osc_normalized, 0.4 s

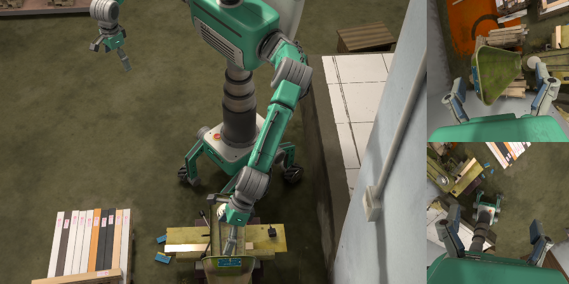R 507 -68 1138, 0 0 -100, 0 -100 0, 116. L 631 658 1003, 48 -3 -88, -53 -80 -27, 116. Base. Camera 1058 1236 2330, -37 -51 -77, -77 63 -5

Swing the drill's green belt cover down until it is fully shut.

[0.000, 0.000, 0.000, 0.000, 0.000, 0.000, -1.00, 0.007, 0.346, 0.070, 0.279, -0.092, -0.083, -1.00, 0.000, 0.000, 0.000]
